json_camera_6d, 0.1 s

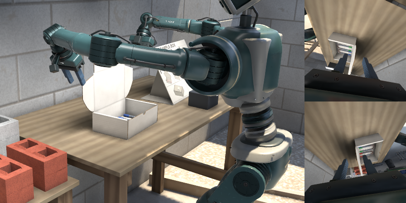R -77 -182 1859, -26 95 -16, 88 16 -45, 45. L -280 -77 1494, 22 70 68, -87 -16 46, 45. Base. Camera 1398, 4 -95 -30
{"right": {"position": [-0.077, -0.182, 1.859], "rotation": [0.405, 0.262, 0.876, 0.877, 0.161, -0.453], "gripper": 0.045}, "left": {"position": [-0.280, -0.077, 1.494], "rotation": [-0.431, 0.695, -0.576, -0.874, -0.162, 0.458], "gripper": 0.045}, "base": [0.000, 0.000, 0.000]}

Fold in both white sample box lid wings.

{"right": {"position": [-0.077, -0.175, 1.858], "rotation": [0.405, 0.262, 0.876, 0.876, 0.163, -0.454], "gripper": 0.045}, "left": {"position": [-0.279, -0.073, 1.499], "rotation": [-0.431, 0.695, -0.576, -0.874, -0.162, 0.458], "gripper": 0.045}, "base": [0.000, 0.000, 0.000]}
